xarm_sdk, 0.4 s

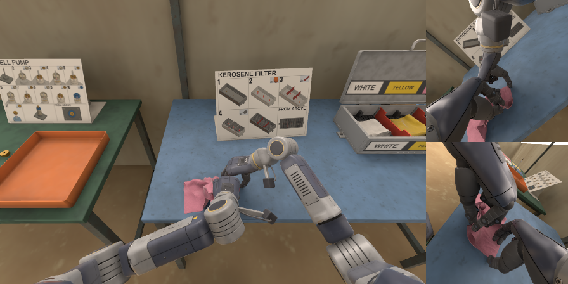R 495 -81 16, 1 3 -100, 22 97 3, 32, tips 15 21 124, 24 69 125, 6 68 125, -10 40 66, -21 39 60. L 424 -59 49, 20 -2 -98, -97 13 -20, 0, tips 14 -39 126, 25 -49 125, 7 -53 126, -10 -43 56, -22 -42 51. Base. Head 0 45. Camera 114 -1 617, 71 0 -71, 0 -100 0
right.set_servo_cartesian([495.4, -80.7, 15.6, 178.1, 0.0, 167.3])
right.set_gripper_position(287)
right.move_thumb(15.0, 20.9, 124.4)
right.move_index(23.6, 69.1, 125.0)
right.move_middle(6.2, 67.6, 125.4)
right.move_ring(-9.9, 40.1, 66.4)
right.move_little(-21.3, 39.2, 60.1)
left.set_servo_cartesian([423.9, -58.5, 48.6, -168.3, 0.3, -97.5])
left.set_gripper_position(0)
left.move_thumb(13.6, -39.3, 125.6)
left.move_index(25.5, -49.0, 125.3)
left.move_middle(7.2, -52.5, 125.9)
left.move_ring(-10.0, -42.7, 55.9)
left.move_little(-21.7, -41.7, 50.6)
base.move(0.0, 0.0, 0.0)
head.move(-0.1, 45.1)

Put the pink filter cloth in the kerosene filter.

right.set_servo_cartesian([496.1, -77.5, 13.1, 177.9, -0.1, 167.3])
right.set_gripper_position(93)
right.move_thumb(14.7, 27.9, 124.6)
right.move_index(23.6, 62.7, 126.0)
right.move_middle(6.2, 59.6, 125.5)
right.move_ring(-9.7, 40.1, 65.8)
right.move_little(-21.0, 39.2, 60.2)
left.set_servo_cartesian([424.2, -58.4, 48.3, -168.3, 0.3, -97.5])
left.set_gripper_position(4)
left.move_thumb(16.7, -62.5, 116.9)
left.move_index(21.4, -39.3, 121.1)
left.move_middle(5.6, -43.3, 121.4)
left.move_ring(-10.1, -42.3, 56.1)
left.move_little(-21.3, -41.7, 50.5)
